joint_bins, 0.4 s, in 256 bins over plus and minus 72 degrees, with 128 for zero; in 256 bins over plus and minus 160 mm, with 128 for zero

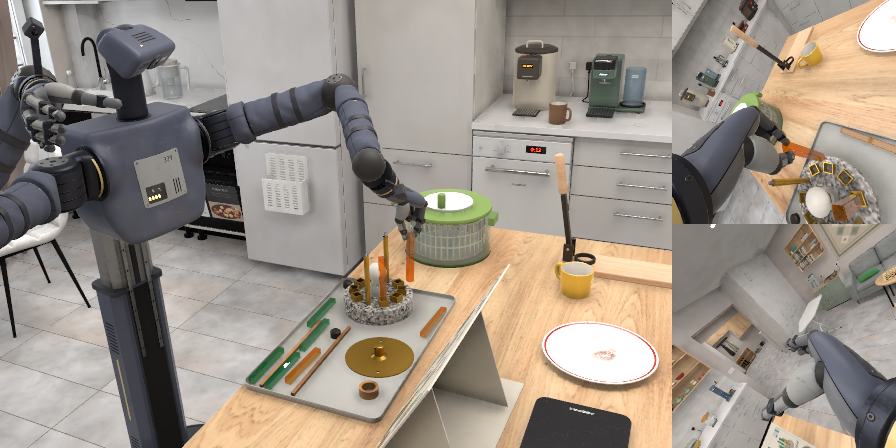R joints 86 64 -28 119 39 -95 124, 517 -381 647, 95 29 -13, 30 -95 5, 96, tips 15 -12 123, 21 106 124, 4 106 125, -13 107 122, -28 104 102. L joints 111 40 -124 91 74 -91 113, 586 336 196, -9 6 -99, -40 -92 -1, 2, tips 15 -35 124, 16 -59 126, 7 -45 63, -10 -43 56, -22 -42 51. Torso joints 792. Camera 1409 -892 866, -60 70 -40, 77 63 -6

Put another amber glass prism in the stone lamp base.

128 128 128 128 128 128 128 255 128 128 128 128 128 128 128 128 128 128 128 128 128 128 128 129 129 126 141 125 120 139 0 128 128 128 128 128 128 128 128 128 128 128 128 128 128 128 128
